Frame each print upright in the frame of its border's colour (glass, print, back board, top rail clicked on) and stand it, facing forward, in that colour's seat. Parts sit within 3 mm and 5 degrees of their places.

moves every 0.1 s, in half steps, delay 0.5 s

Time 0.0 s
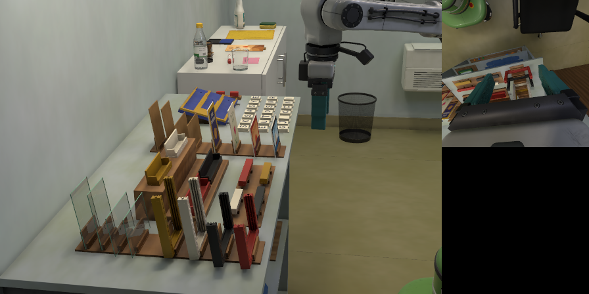C522 R550609556500600500478500402094e628562581

hold
R500494500
R500480500e500482500
R500462500e500464500
R500450500e500454500
R501452502e500456500
R501458502e500460500
R500460500e500460500
R500470500e500464500
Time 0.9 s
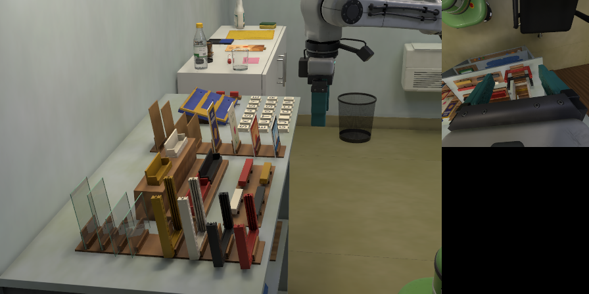C522 R550606556500600500478500402094e628561581

R500484500e500478500
hold
hold
hold
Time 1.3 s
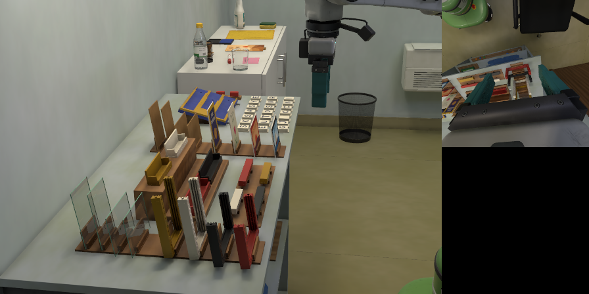C522 R550597556500600500478500402094e628551581

hold
hold
B502501500
B507506500
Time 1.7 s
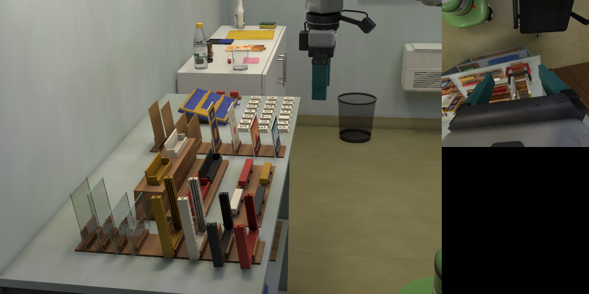C522 R550594556500600500478500402094e628546581

B513512500
B520518500
B526522500
B532527499
B536531499
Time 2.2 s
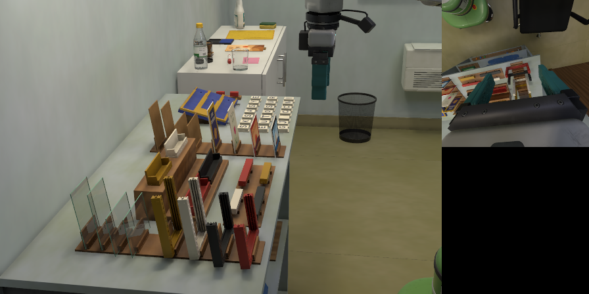C522 R549593556500600500478500402094e627546581

B538533500
B540534500
B541534500
B540534500
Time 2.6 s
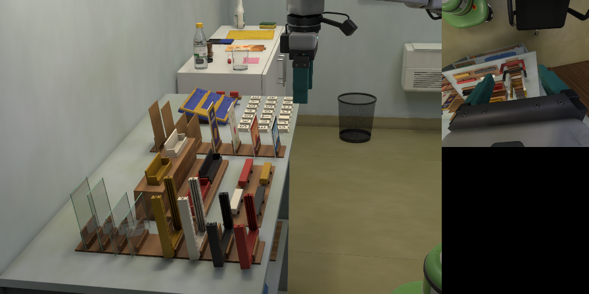C522 R538594550500600500478500403094e618546576

B537532499
B533529499
B529525500
B524520500
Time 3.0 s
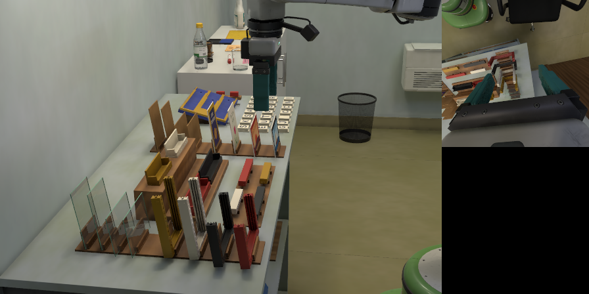C522 R517594540500600500478500403094e598546566

B517515500
B510509500
hold
hold
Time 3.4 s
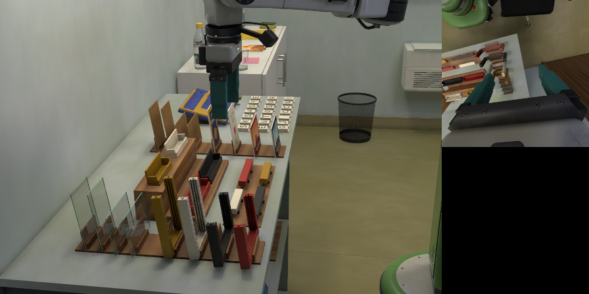C522 R498594530500600500477500403094e578546556

hold
hold
hold
hold
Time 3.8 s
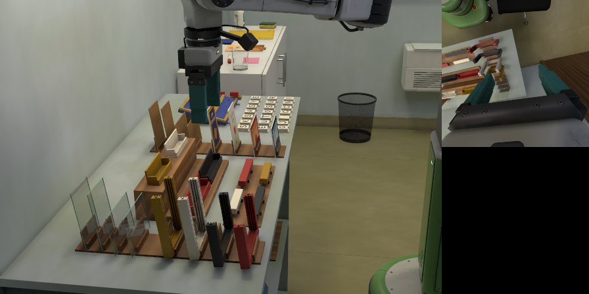C522 R491594526500600500478500403094e569546551

R496502506500508500460
R490504512501516497460
R479510523501526497460
R470516535501534497500
R458524548503538497460
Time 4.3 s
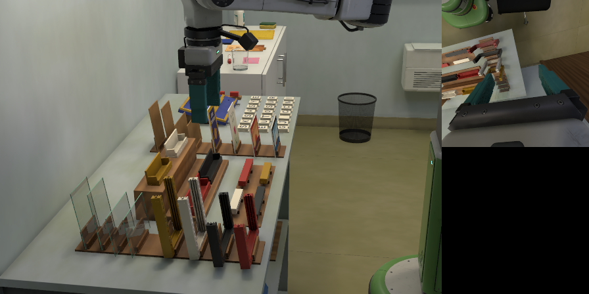C522 R491594526500600500478500403094e569546551

R450530555503538497460
R444534562501536497460e445512497
R443538564501536497460e446512499
R443540564503538497466e441516501
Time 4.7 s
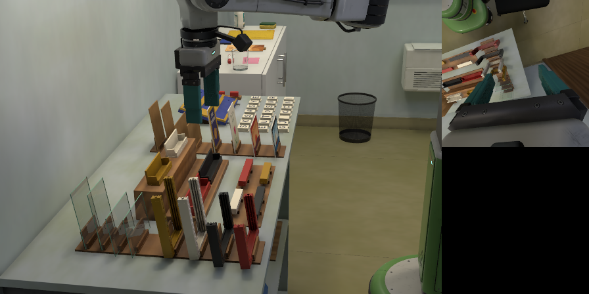C522 R489595529501600500467501406090e567547550

R442544563503538497500e438524504
R444546562501536497500e438522506
R446548561501536497500
R450552560503538497500
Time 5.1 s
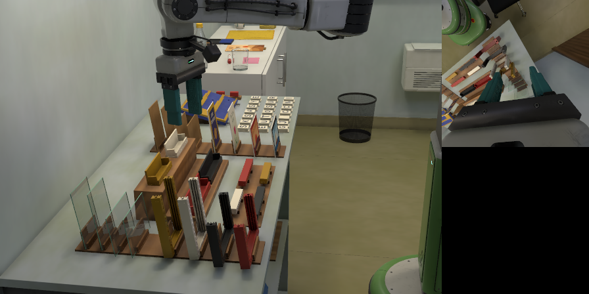C522 R479601540504600501443503418054e558550550

R449554558503538497500
R453560556503536497500
R454562554501536497500
R459568550501538497500e445528523
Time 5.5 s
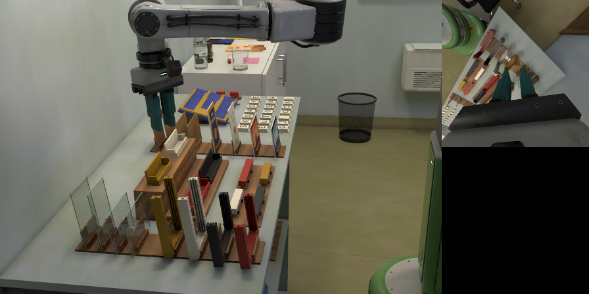C522 R466610553507600501423506437020e545554550

R462572547502538499500e447528524
R469578542503536497500e454534526
R475582535503536497500e457536527
R483580528501538497500
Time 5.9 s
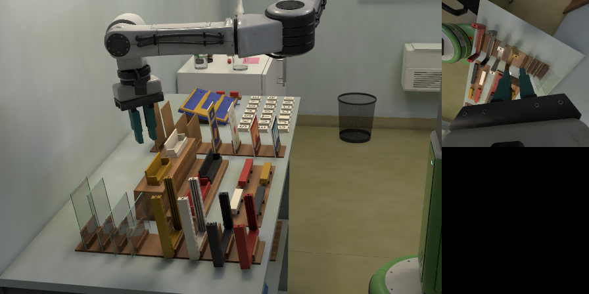C522 R456622565510599501409510460020e531560553

R490578519502536499500
R496566512502528499500
R500552506502520499500
R503534501500512500500
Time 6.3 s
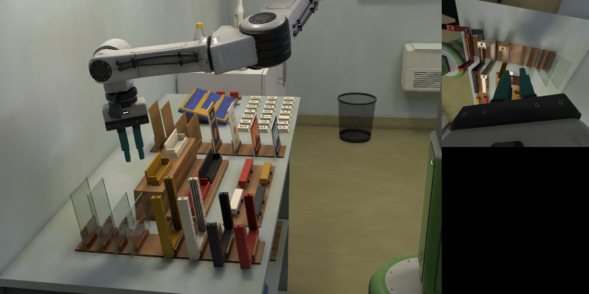C522 R447638575513599500402512487020e520567558

R504522499
hold
R500502500500500500500
hold
